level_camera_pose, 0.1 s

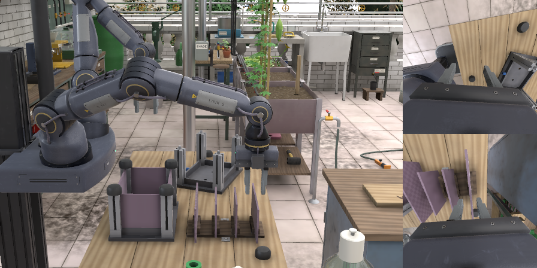R 149 539 1244, 0 100 1, 100 0 -3, 32. L -212 466 1840, 0 100 0, 97 0 -26, 66. Base. Camera 673, 0 29 96, 100 0 0
R537635561500600501600500497032 L447616710500600500597500474066 B500500500

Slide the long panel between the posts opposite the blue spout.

R538636559500600500600500497032
